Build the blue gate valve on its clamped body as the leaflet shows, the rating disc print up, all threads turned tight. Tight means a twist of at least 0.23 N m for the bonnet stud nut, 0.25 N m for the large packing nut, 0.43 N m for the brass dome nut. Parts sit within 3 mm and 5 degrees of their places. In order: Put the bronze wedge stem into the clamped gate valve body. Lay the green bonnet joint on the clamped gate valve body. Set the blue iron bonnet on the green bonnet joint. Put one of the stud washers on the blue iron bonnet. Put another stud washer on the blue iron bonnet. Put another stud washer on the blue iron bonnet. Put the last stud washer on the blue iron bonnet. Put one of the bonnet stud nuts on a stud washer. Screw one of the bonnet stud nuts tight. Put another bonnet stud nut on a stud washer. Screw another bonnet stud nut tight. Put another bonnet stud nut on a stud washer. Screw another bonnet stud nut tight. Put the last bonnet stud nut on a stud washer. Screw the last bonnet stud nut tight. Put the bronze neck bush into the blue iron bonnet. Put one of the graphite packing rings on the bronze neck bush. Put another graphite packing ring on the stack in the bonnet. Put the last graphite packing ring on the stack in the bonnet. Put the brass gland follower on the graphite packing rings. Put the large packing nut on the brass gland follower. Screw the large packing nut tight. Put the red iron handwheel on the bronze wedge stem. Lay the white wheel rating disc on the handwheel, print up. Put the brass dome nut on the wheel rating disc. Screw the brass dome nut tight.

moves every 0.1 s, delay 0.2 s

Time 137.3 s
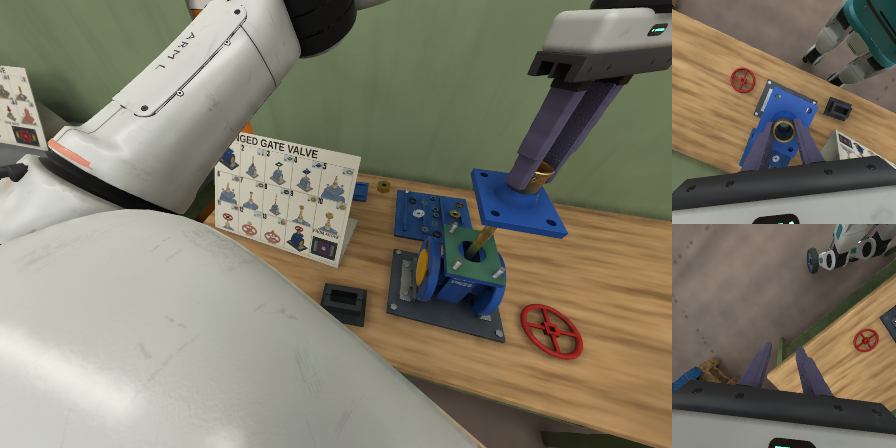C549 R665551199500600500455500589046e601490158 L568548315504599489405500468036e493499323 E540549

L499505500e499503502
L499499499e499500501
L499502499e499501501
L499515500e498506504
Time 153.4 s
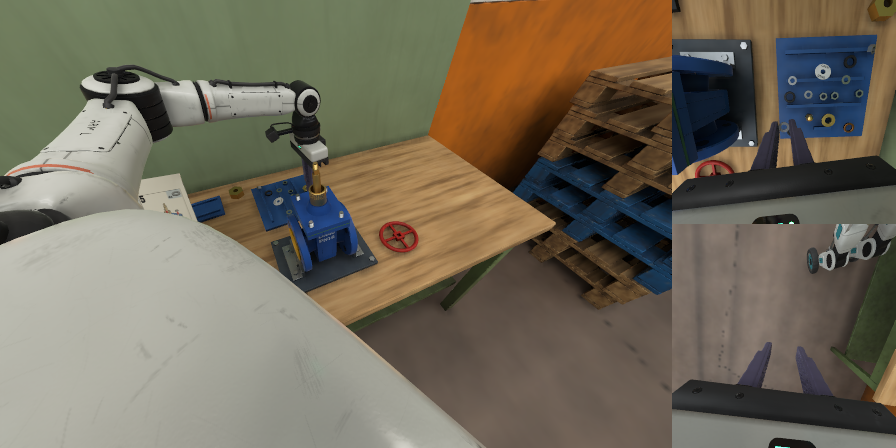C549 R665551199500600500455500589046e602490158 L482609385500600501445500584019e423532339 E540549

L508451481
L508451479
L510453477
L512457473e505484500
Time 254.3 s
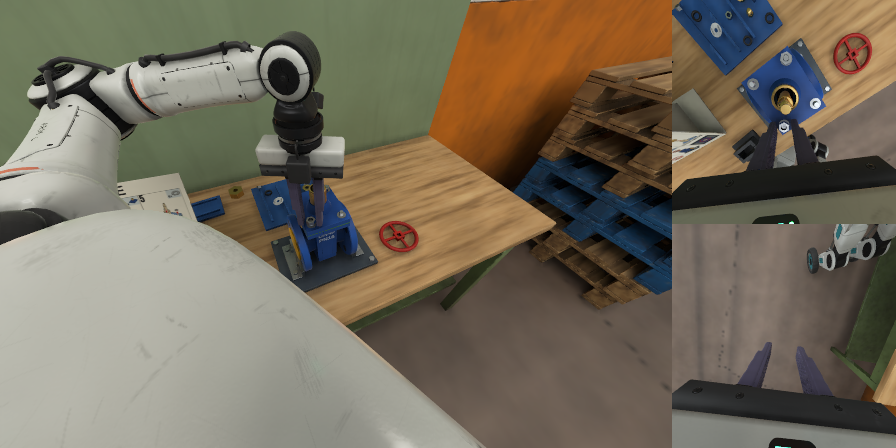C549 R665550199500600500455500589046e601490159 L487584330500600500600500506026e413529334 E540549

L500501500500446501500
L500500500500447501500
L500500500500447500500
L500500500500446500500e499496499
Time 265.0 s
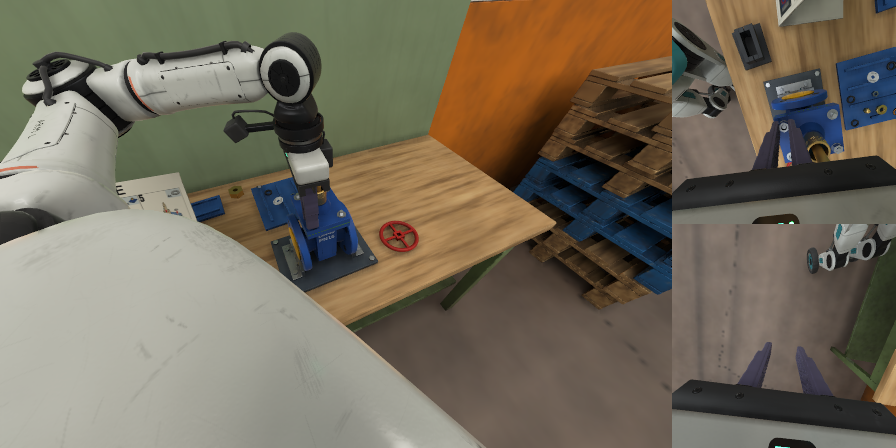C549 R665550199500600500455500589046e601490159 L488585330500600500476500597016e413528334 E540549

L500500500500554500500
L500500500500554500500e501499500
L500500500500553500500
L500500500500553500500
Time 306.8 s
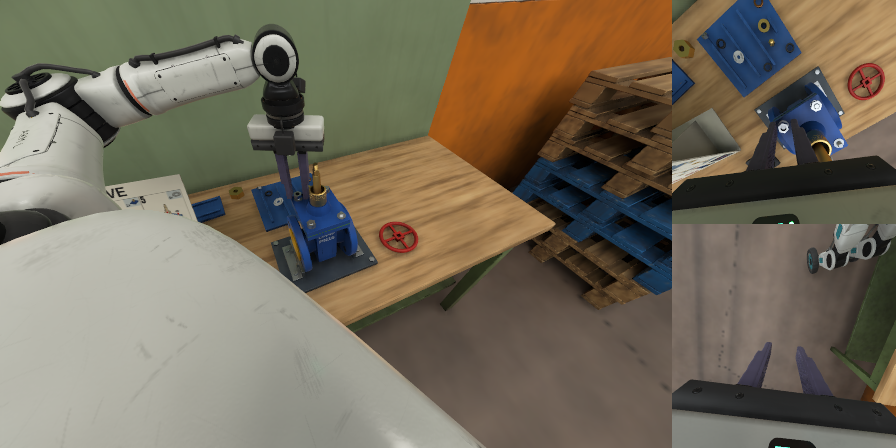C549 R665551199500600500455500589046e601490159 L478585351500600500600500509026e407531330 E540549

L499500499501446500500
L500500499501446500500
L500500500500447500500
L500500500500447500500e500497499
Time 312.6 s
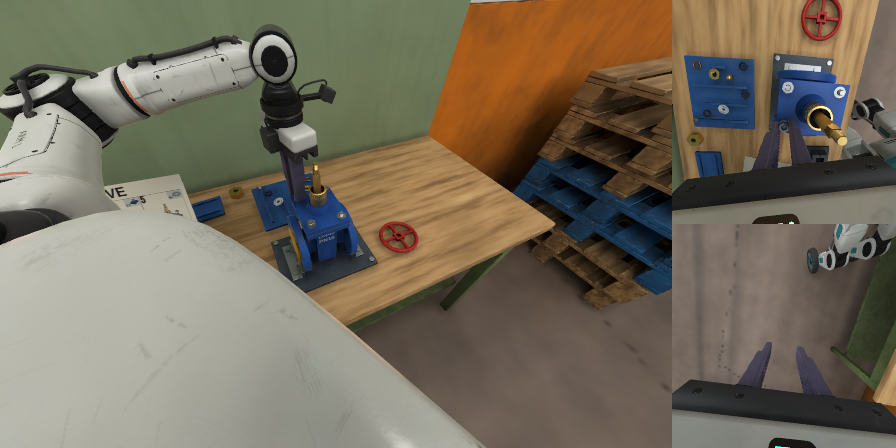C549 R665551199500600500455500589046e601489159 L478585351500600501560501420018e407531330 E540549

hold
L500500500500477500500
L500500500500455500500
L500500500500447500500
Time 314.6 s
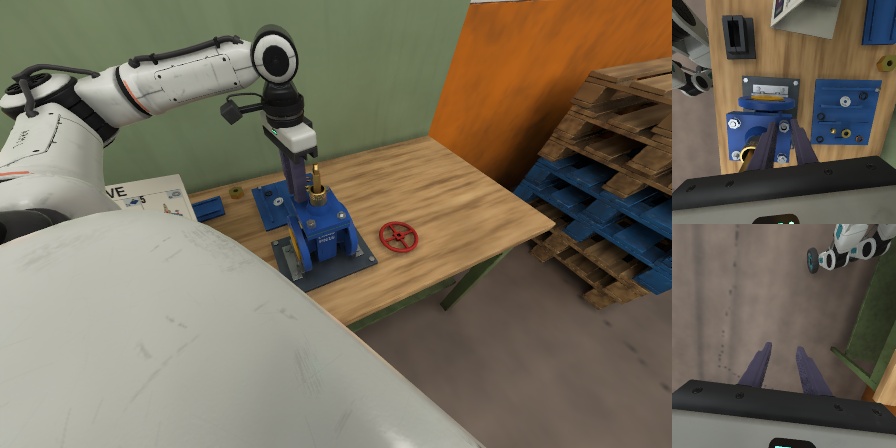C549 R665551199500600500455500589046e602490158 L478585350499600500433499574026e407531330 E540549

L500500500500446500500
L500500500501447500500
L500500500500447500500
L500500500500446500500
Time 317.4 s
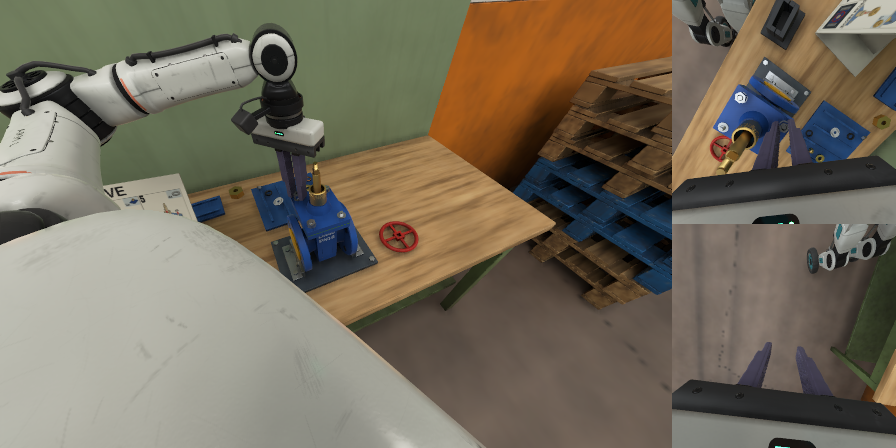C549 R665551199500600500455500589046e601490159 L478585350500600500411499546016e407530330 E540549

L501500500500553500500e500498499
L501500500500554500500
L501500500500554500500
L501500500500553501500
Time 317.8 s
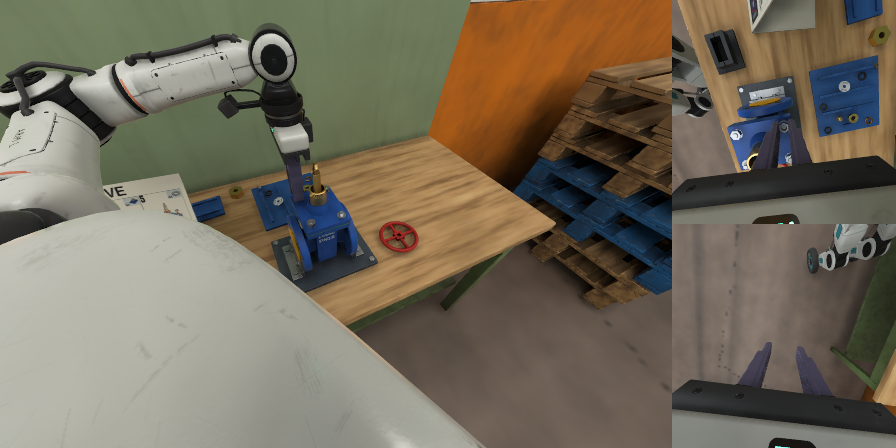C549 R665551199500600500455500589046e602490159 L478585350500600500472500596016e407530330 E540549

L501500500500553501500
L501500500500554500500
L501500500499554500500
L501500499499553500500e500497499
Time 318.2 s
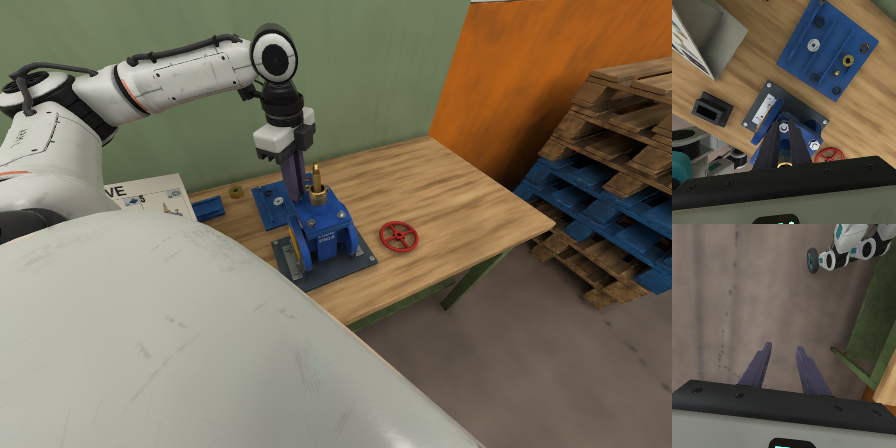C549 R665551199500600500455500589046e601490159 L478585351499600501549500587016e407530330 E540549

L501500499500553500500
L500500499500554500500
L500500499499554500500
L500500499499553500500
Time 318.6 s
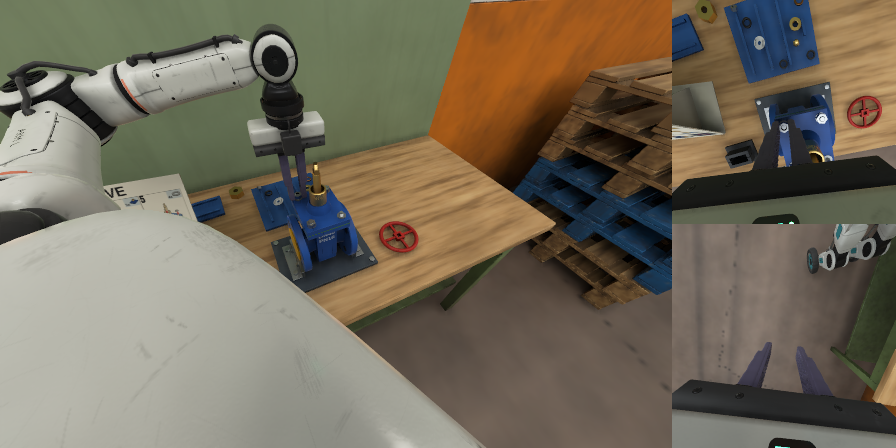C549 R665551199500600500455500589046e602490159 L478585351499600501597500525016e407530330 E540549

L500500499499553500500
L500500499499554500500
L500500499500550501510
L500500499500531501500
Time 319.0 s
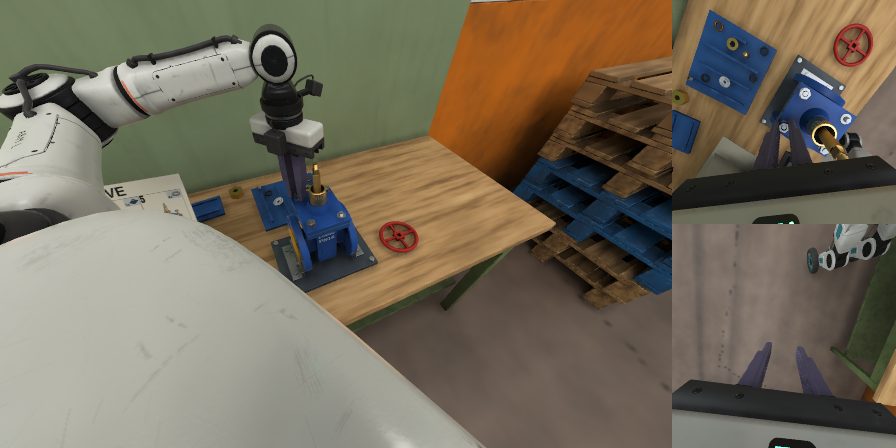C549 R665551199500600500455500589046e601490159 L478585351500600501585500447016e407531330 E540549

L500500499499511500500
L500500500
hold
hold
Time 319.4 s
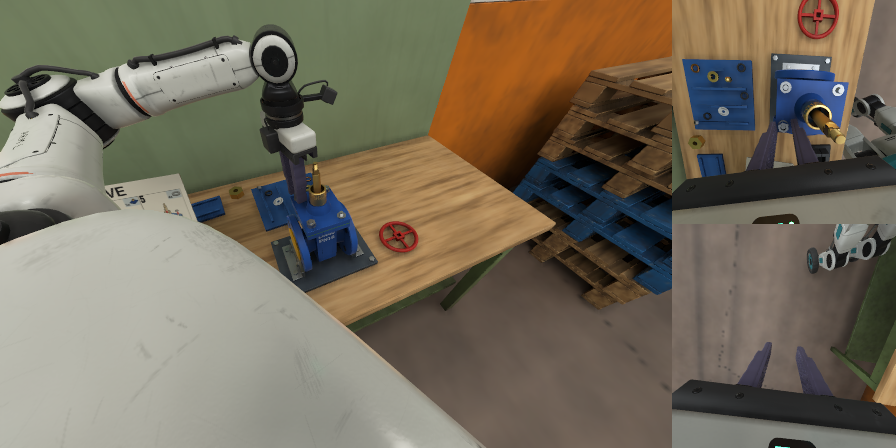C549 R665551199500600500455500589046e601490159 L478585350500600500559500419026e407531330 E540549

hold
L500500500500478500500e500497499
L500500500500456500500
L500500500501447500500
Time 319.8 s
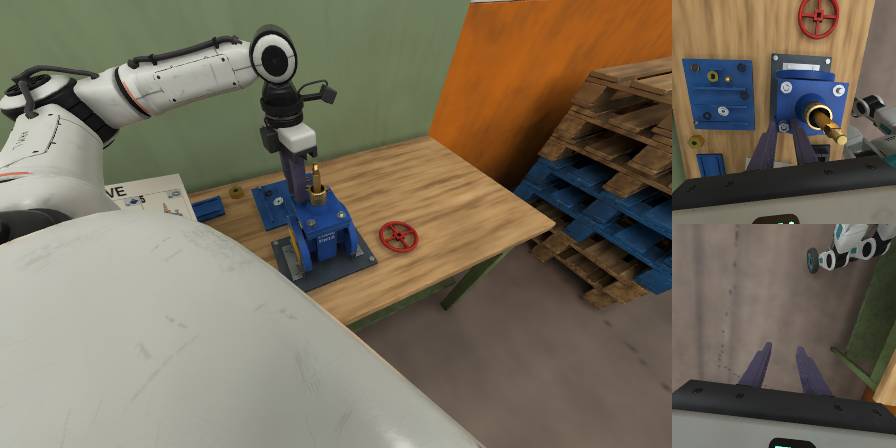C549 R665551199500600500455500589046e601490159 L478585350500600500562500422026e407531330 E540549

L500500500500446500500
L500500500500446500500
L500500500500447500500
L500500500501447500500
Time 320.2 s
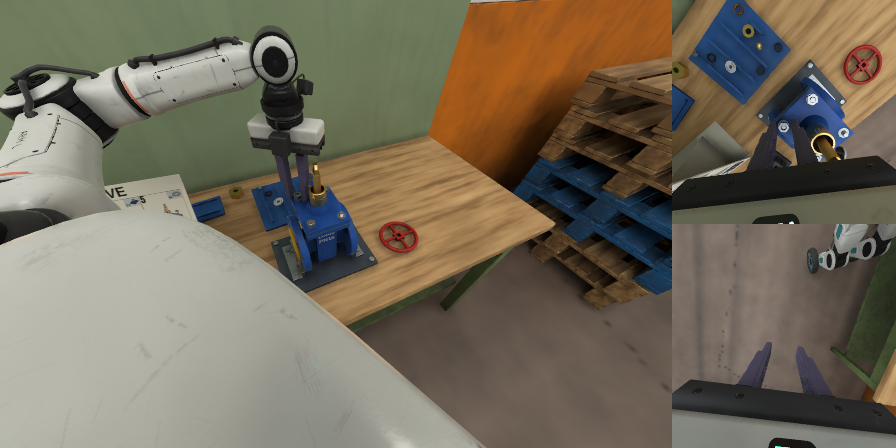C549 R665551199500600500455500589046e601490159 L478585350500600500599500489026e407531330 E540549

Re500500501 L500500500500446500500e499497499
L500500500500446500500
L500500500500446500500
L500500500500447500500
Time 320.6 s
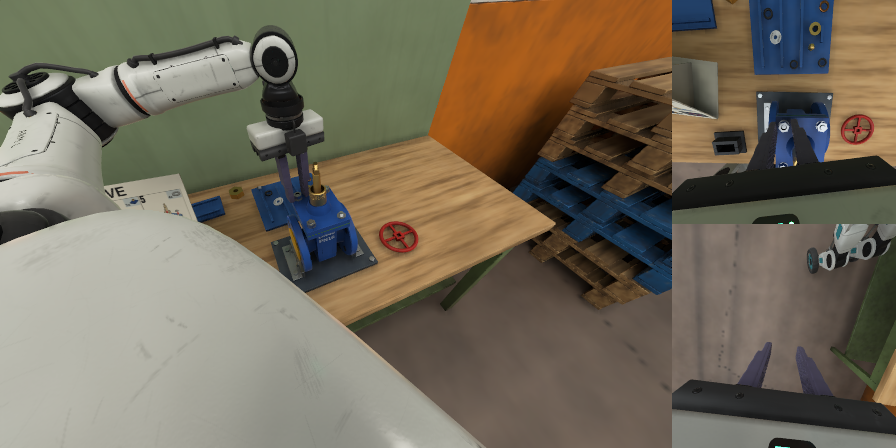C549 R665551199500600500455500589046e601489159 L478585350500600500577500564026e407530330 E540549

L500500500500447500500
L500500500500447500500
L500500500500446500500
L500500500500446500500e499496498
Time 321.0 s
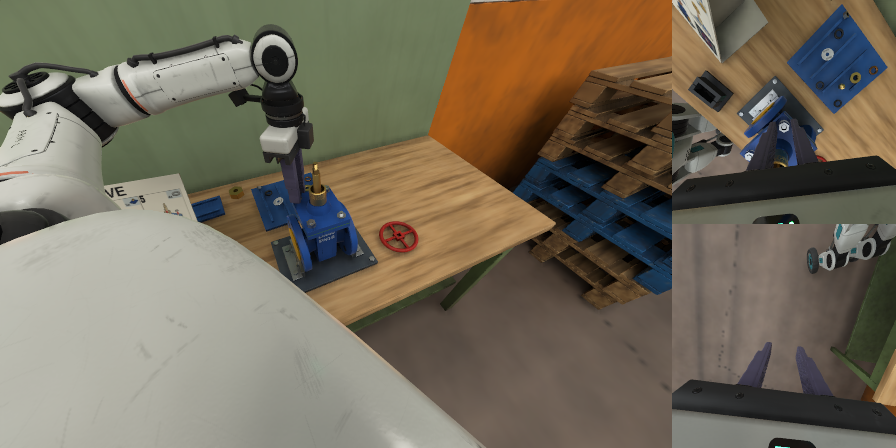C549 R665551199500600500455500589046e601489159 L478585350500600500507500600026e407531330 E540549

L500500500500447500500
L500499500501447500500
L500500500500446500500
L500500500500446500500
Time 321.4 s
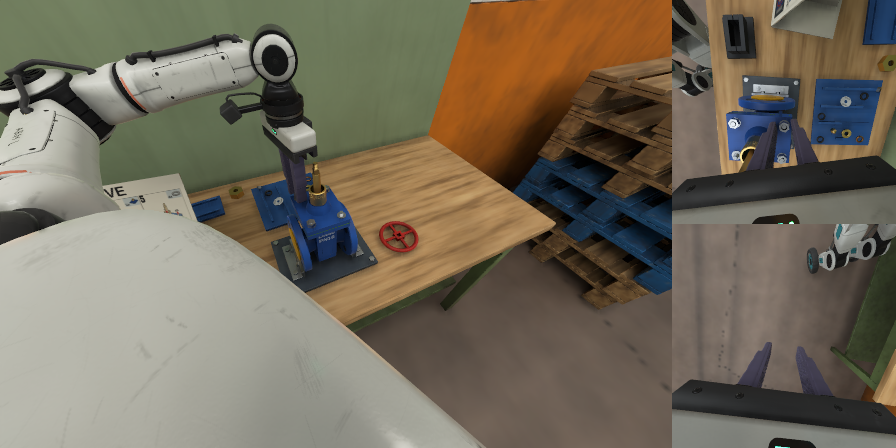C549 R665551199500600500455500589046e601489159 L478585350500600500433500574026e407530330 E540549

L500500500500447500500
L500500500501447500500
L500500500501446499500
L500500500500446499500
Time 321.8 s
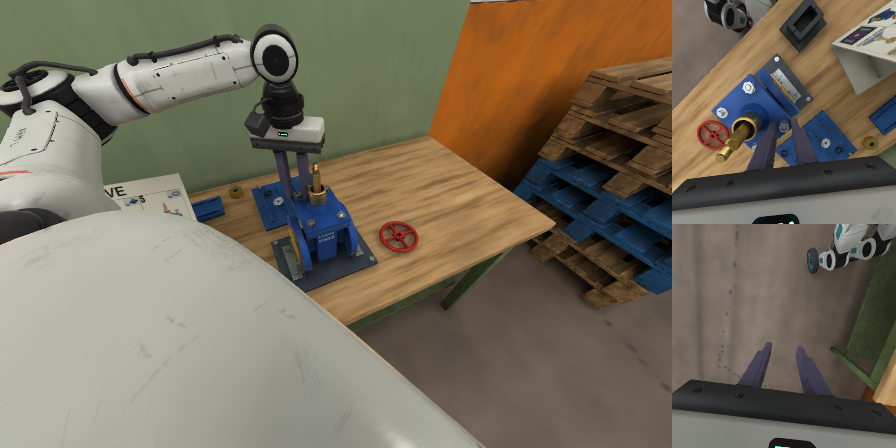C549 R665551199500600500455500589046e601489159 L478585350499600500401499513026e407530330 E540549

L500500500500447500500
L500500500500447500500e500497499
L500500500500450499500
L500500500500469499500
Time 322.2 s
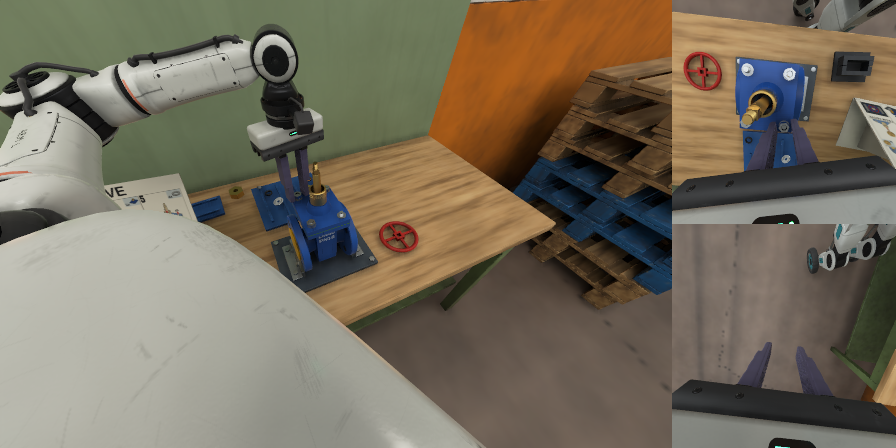C549 R665551199500600500455500589046e601489159 L478585350499600501429500430026e407530330 E540549

L500500500500489500500
hold
L500500500500500500486
hold
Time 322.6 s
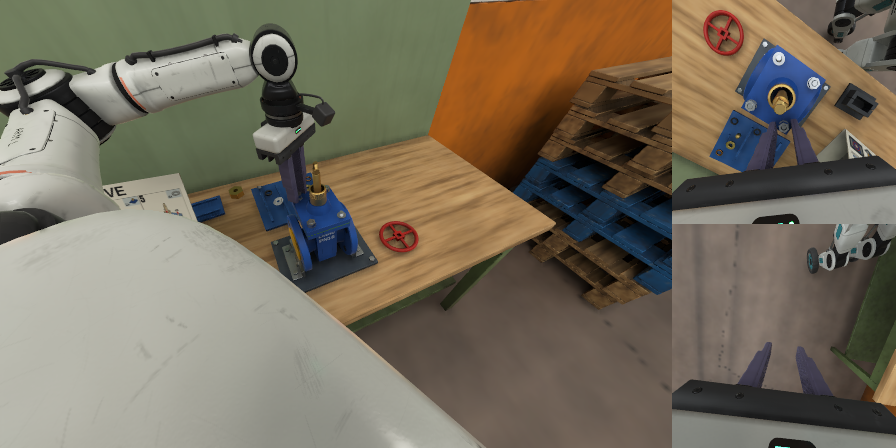C549 R665551199500600500455500589046e601489159 L478585350500600500460500408026e407530330 E540549

hold
hold
hold
hold
L500500500500504500495
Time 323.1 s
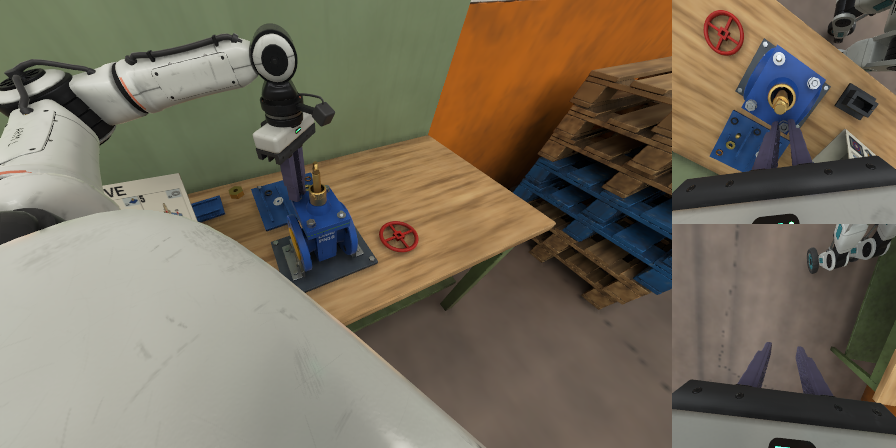C549 R665551199500600500455500589046e601489159 L478585350500600500460500408016e407530330 E540549

L500500500500523500500
L500500500500542500500
L500500500500551500500
L500500500500553500500
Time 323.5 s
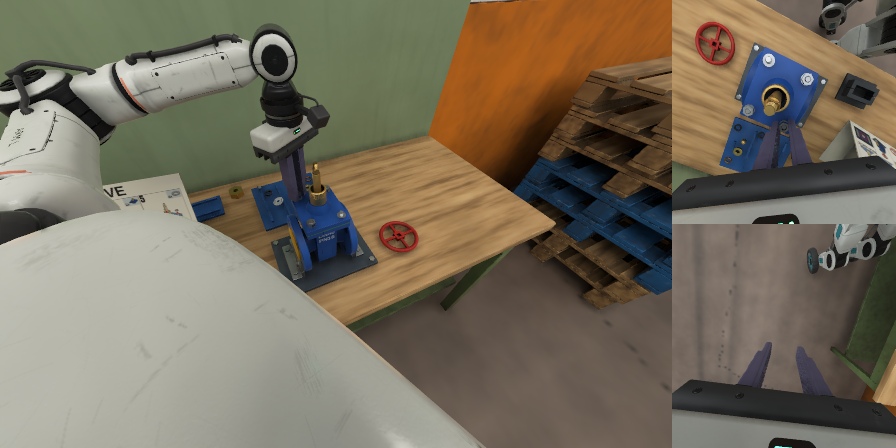C549 R665551199500600500455500589046e601489159 L478585350500600500440500420016e407530330 E540549

L500500500500554501500
L500500500500554501500e501498500
L500500500500554500500
L500500500499553500500
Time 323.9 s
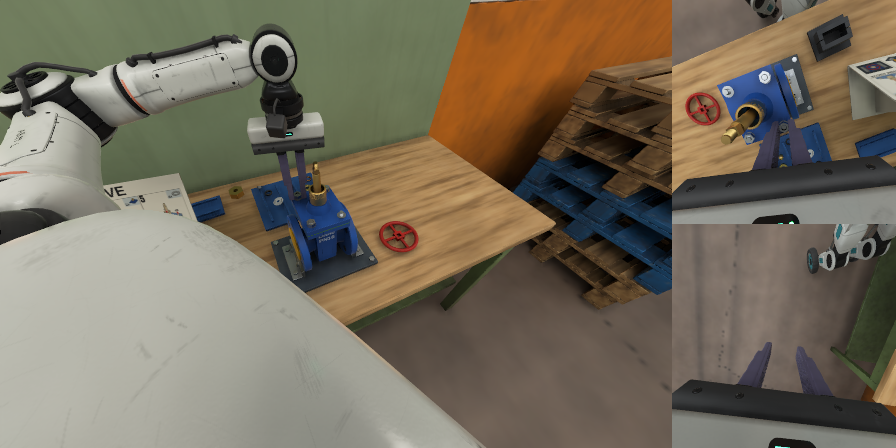C549 R665551199500600500455500589046e601489159 L478585350500600501401500488016e407530330 E540549

L500500500500553501500
L500500500500554501500
L500500500500554500500
L500500500500553500500e501497499
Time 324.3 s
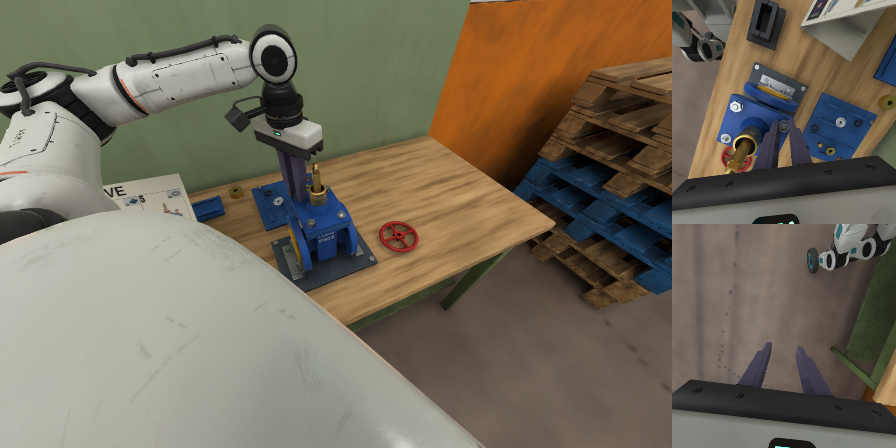C549 R665551199500600500455500589046e601489159 L478585350500600501422499563016e407530330 E540549

L500500500500553501500
L500500500500554501500
L500500500500554500500
L500500500500553500500
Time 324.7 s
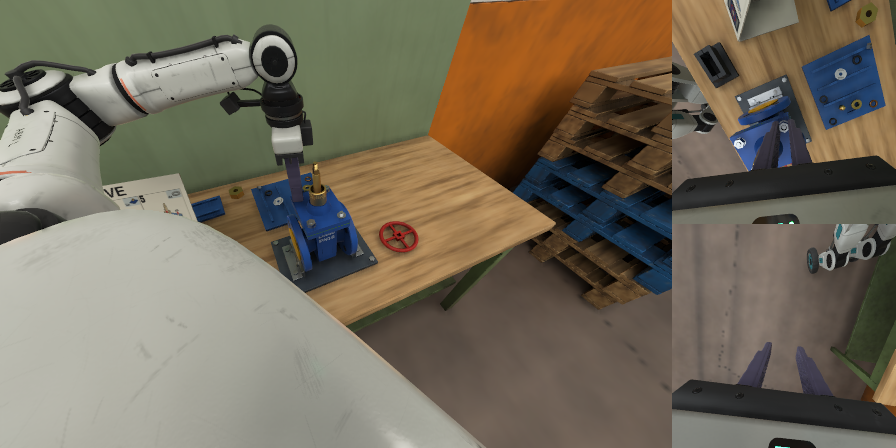C549 R665551199500600500455500589046e601489159 L478585350500600501491499600016e407530330 E540549

L500500500500553501500
L500500500499554501500
L500500500499554500500
L500500500500553500500e499497498
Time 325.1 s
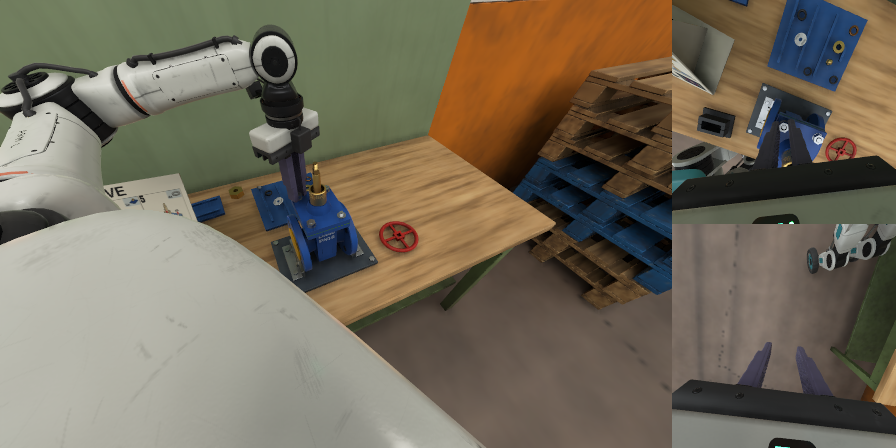C549 R665551199500600500455500589046e601489159 L478585350500600501566500575016e407531330 E540549

L500500500500553500500
L500500500500554500500
L500500500500554500500
L500500500500553500500
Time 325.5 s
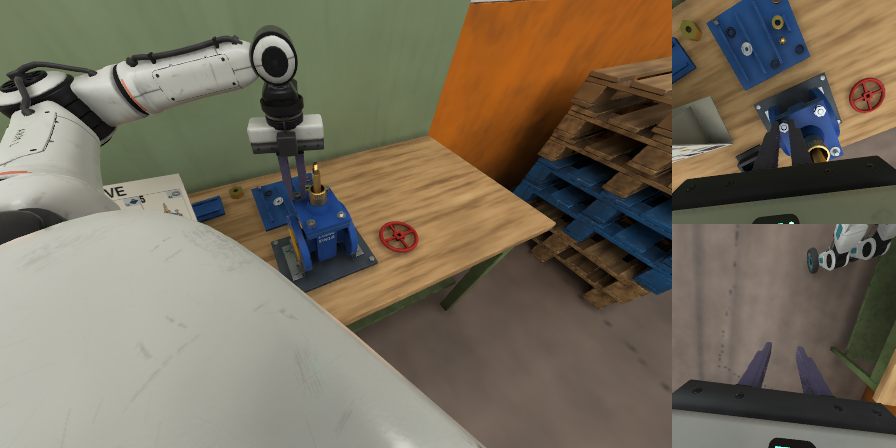C549 R665551199500600500455500589046e601489159 L478585350500600500600500505016e407530330 E540549

L500500500500553500500
L500500500500550501510
L500500500500531501500
L500500500500511500500
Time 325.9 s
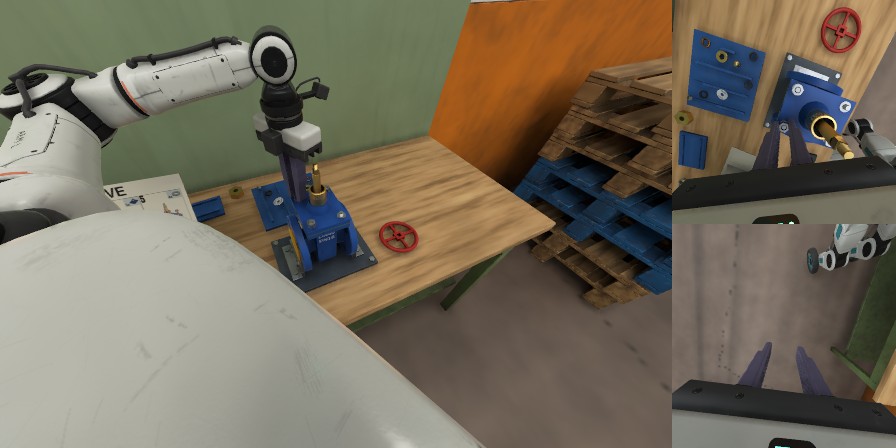C549 R665551199500600500455500589046e601489159 L478585350500600501573500432016e407531330 E540549

L500500500500502500500
hold
hold
hold
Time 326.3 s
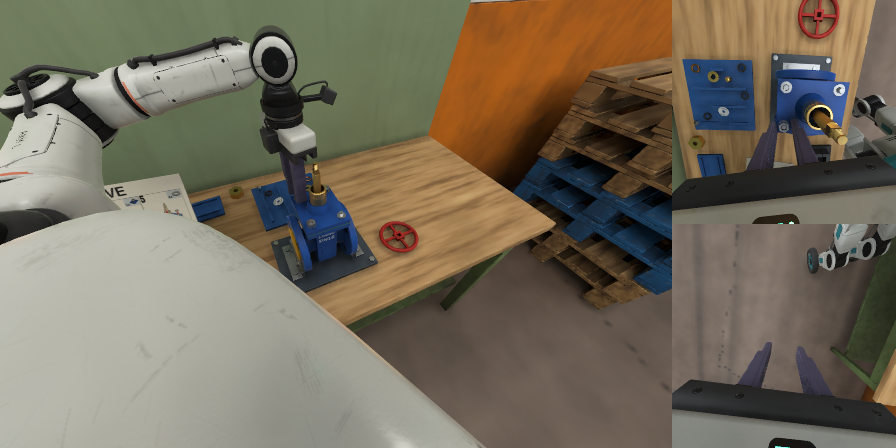C549 R665551199500600500455500589046e601489159 L478585350500600501559501419026e407531330 E540549

hold
L500500500500478500500
L500500500500455500500
L500500500500447500500e500497499
L500500500500447500500
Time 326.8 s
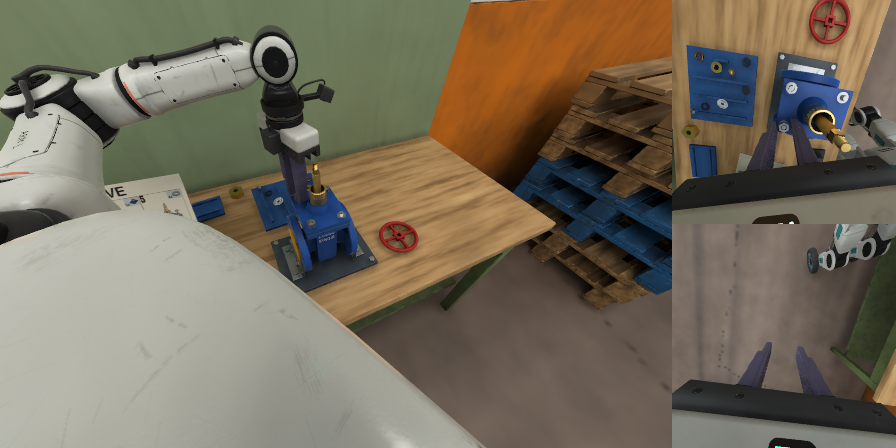C549 R665551199500600500455500589046e601489159 L478585350499600501576501435026e407531330 E540549

L500500500500446499500
L500501500500446500500
L500500500500447500500
L500500500501447500500
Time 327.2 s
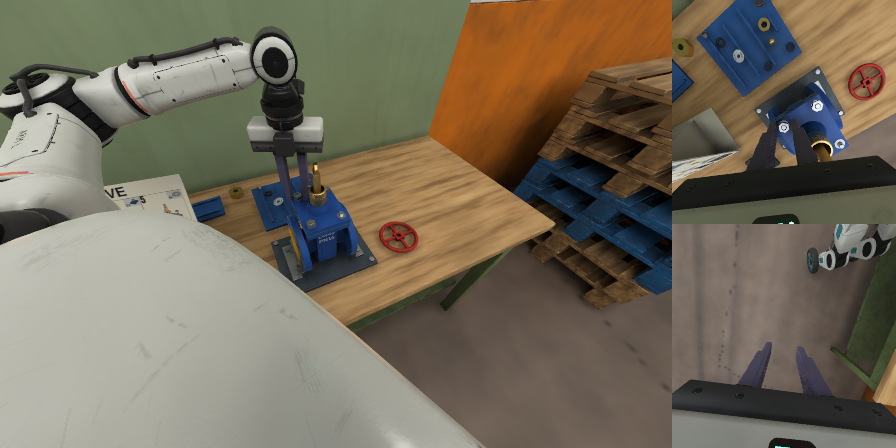C549 R665551199500600500455500589046e601490159 L478586351500600500600500509026e407531330 E540549

L500500500501446500500
L500500500500446500500e500497499
L500500500500447500500
L500499500500447500500
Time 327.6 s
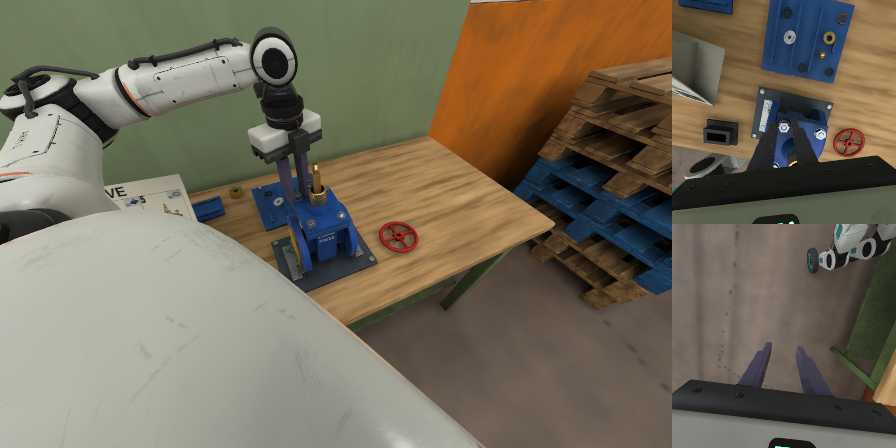C549 R665551199500600500455500589046e601490159 L478586351500600501562500578026e407531330 E540549

L500500499500446500500
L500500500500446500500
L500500500500447500500
L500500500500447500500
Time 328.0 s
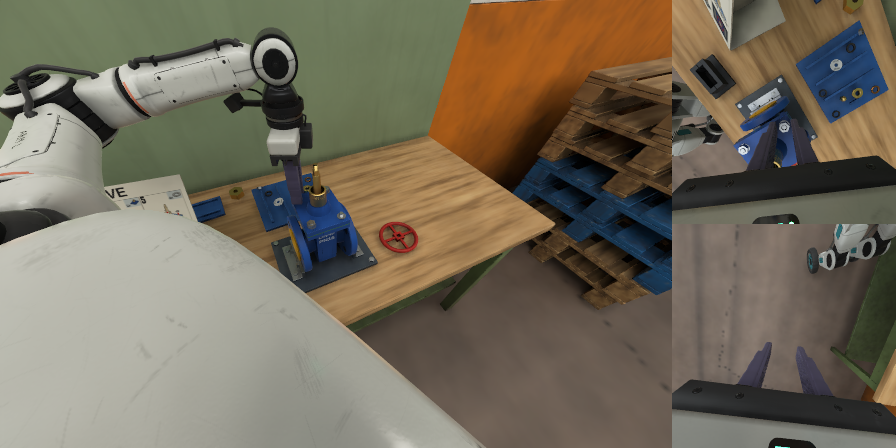C549 R665551199500600500455500589046e601490159 L478586350499600500487500599026e407531330 E540549

L500500500500446500500
Re500500501 L500500500501446500500e499497499
L500500500501447500500
L500500500500447499500
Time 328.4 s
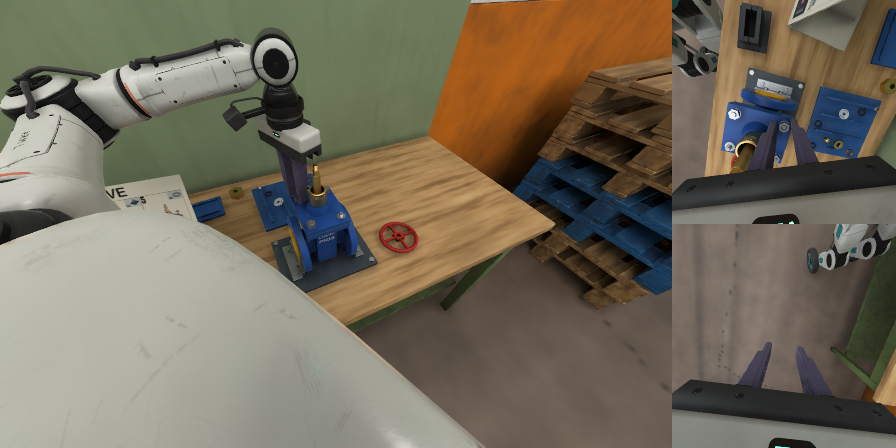C549 R665551199500600500455500589046e601490159 L478586350499600500419499559026e407531330 E540549

L500500500500446499500
L500500500500446500500
L501500500500447500500
L500500500500447500500
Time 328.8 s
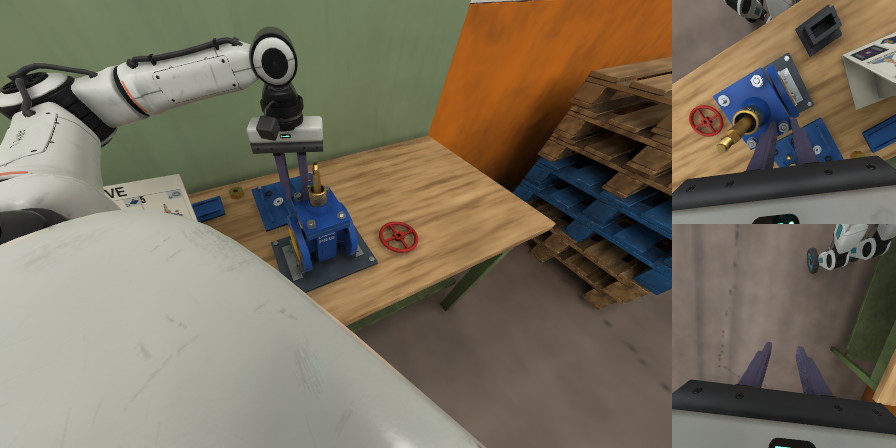C549 R665551199500600500455500589046e601489159 L478586350500600501402500483026e407531330 E540549

L500500500500446500500e498498498
L500500500500450499500
L500500500501469499500
L500500500500489500500
